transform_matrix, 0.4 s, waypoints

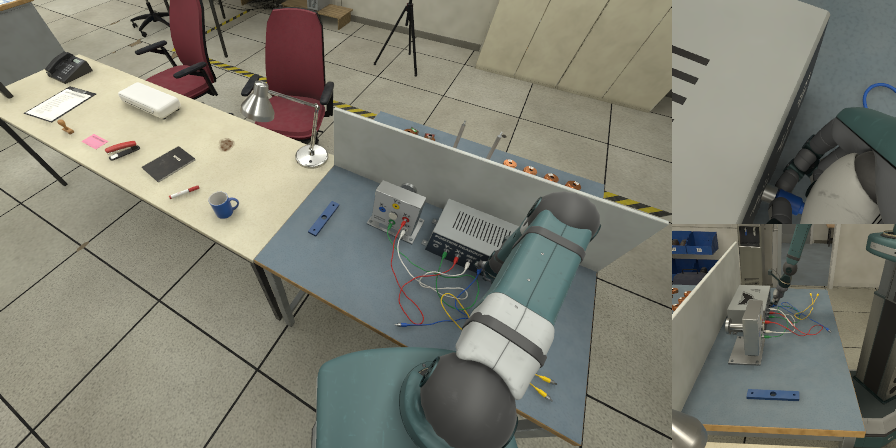R 510 -339 49, 64 24 -73, -45 -66 -61, 0, tips 16 35 107, 18 55 110, 6 45 63. Base. Camera 12 174 1010, 59 -1 -81, -1 -100 0
matrix: 0.623 -0.446 0.642 0.510 -0.715 -0.658 0.237 -0.339 0.317 -0.607 -0.729 0.049; gripper: 0.000; thumb: 0.016 0.035 0.107; index: 0.018 0.055 0.110; middle: 0.006 0.045 0.063
base: 0.000 0.000 0.000

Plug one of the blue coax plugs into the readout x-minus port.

matrix: 0.621 -0.441 0.647 0.517 -0.714 -0.659 0.235 -0.340 0.323 -0.609 -0.725 0.051; thumb: 0.022 0.061 0.087; index: 0.026 0.027 0.085; middle: 0.006 0.045 0.062
base: 0.000 0.000 -0.001
